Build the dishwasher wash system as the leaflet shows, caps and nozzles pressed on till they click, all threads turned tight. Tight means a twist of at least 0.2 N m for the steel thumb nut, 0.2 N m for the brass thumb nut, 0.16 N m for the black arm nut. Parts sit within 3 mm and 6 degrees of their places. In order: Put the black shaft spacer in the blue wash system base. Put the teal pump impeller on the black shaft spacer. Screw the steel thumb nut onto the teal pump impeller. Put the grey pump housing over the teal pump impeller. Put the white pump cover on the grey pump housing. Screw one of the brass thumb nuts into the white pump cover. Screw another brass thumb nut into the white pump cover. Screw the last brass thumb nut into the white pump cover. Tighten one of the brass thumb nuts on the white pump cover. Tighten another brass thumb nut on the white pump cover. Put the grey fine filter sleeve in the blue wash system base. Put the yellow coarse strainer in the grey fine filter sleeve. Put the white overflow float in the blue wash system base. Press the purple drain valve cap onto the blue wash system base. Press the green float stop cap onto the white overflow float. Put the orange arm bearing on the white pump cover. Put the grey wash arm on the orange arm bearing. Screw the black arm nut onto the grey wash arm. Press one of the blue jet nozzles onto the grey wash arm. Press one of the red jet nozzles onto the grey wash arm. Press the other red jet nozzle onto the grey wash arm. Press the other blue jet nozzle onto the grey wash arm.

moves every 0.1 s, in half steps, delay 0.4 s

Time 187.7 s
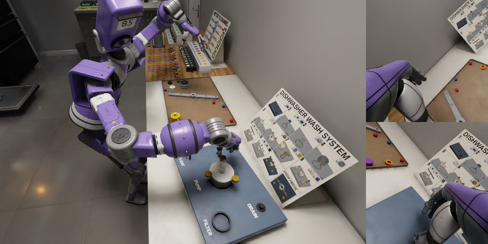C541 R544656378499600500580500560037t521519625i524571625m506571625r490540566e454612351 L512599515500600500401500511096t515512623i521394624m504394625r487393622e462585580

R494504471t491495501
R484504475t494492501
R475504483t497489502
R473504494t501488502e475492483
R475502504t504490502
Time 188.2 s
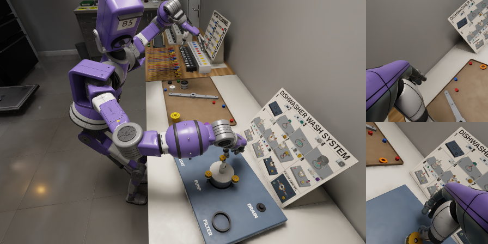C541 R547656373500600500580500560024t513532623i524571625m506571625r490540566e456612353 L512599515500600500401500511096t515512623i521394624m504394625r487393622e462585580

R480500514t506494501
R488500519t507498500
R497500521t506501500
R505500521t505504500
R515500519t503506500
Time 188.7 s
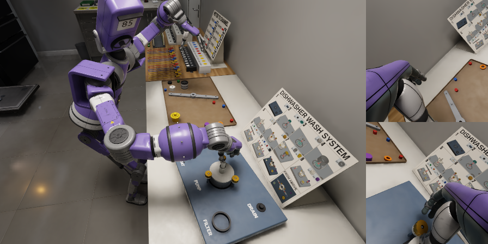C541 R541656372500600499580500560038t510517625i524571625m506571625r490540566e451611349 L512599515500600500401500511096t515512623i521394624m504394625r487393622e462585580

R521500513t501508499
R524500503t498509499
R525500493t496509499
R520500483t494507499
R514500475t491504499
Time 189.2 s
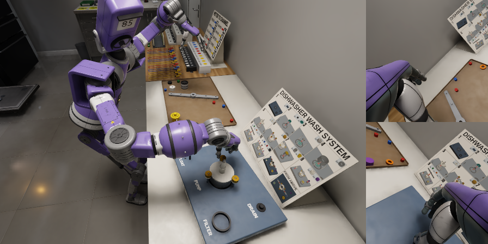C541 R543656377500600500580500560040t519516625i524571625m506571625r490540566e452611350 L512599515500600500401500511096t515512623i521394624m504394625r487393622e462585580

R504500471t490499500
R494502471t491495501
R484504475t494492501
R476504482t497489502
R473504492t500487502
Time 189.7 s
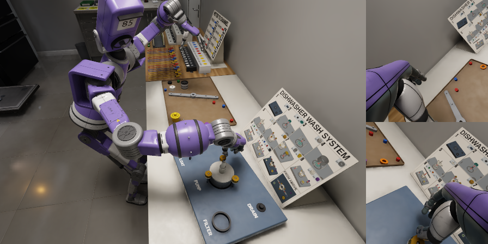C541 R547656375500600500580500560024t517532623i524571625m506571625r490540566e457611353 L512599515500600500401500511096t515512623i521394624m504394625r487393622e462585580

R473502503t504488502
R479502508t506492501
Rt507497501
R499500501t506500500
Rt505502500
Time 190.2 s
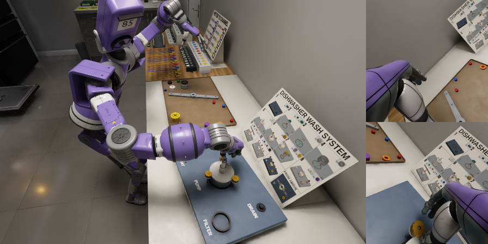C541 R542656371500600499580500560036t508520624i524571625m506571625r490540566e452611350 L512599514500600500401500511096t515512623i521394624m504394625r487393622e462585580

Rt503504500
Rt502504500
R500500503t501505500
R499500510t500506500
R497500519
R503500524t500507499
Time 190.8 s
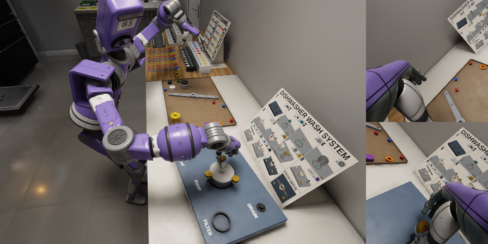C541 R541656372500600500580500560038t516518625i524571625m506571625r490540566e451611349 L512599515500600500401500511096t515512623i521394624m504394625r487393622e462585580

R511500523t500508499
R518500516t499509498
R525500509
R527500497t496508498
R523500489t494505499
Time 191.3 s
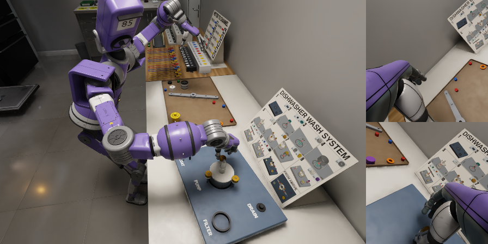C541 R541656376500600500580501560037t517518625i524571625m506571625r490540566e451611349 L512599515500600500401500511096t515512623i521394624m504394625r487393622e462585580

R516500479t493501500
R507502474t495497501
R497502473t496494501e497492497
R489502477t497492502
R481502483t499489502
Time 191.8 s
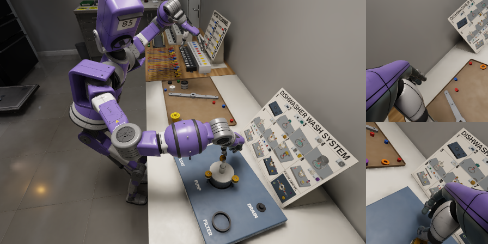C541 R547656376500600500580500560025t516531623i524571625m506571625r490540566e456612353 L512599515500600500401500511096t515512623i521394624m504394625r487393622e462585580

R475504491t501488502
R475502501t503488502
R475502510t506491501
R483500519t507496501
R490500523t505500500
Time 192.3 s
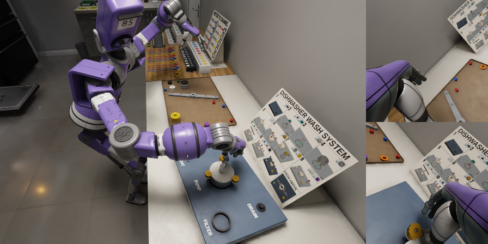C541 R545656371500600499580500560028t509528623i524571625m506571625r490540566e455611351 L512599515500600500401500511096t515512623i521394624m504394625r487393622e462585580

R501502523t503503500
R510502522t502505500
R517500517t500505500
R523498510t499507499
R525500499t497506499
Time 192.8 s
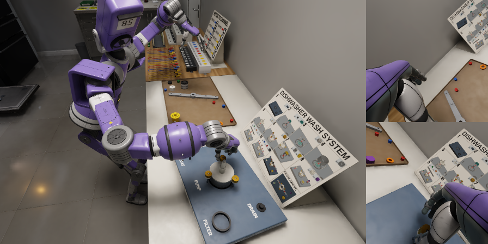C541 R541656375500600499580500560039t517516625i524571625m506571625r490540566e450611349 L512599515500600500401500511096t515512623i521394624m504394625r487393622e462585580

R525500487t495506499
R520500478t493505499
R511500470t491501499
R498502469t491497500
R487502472t493494501
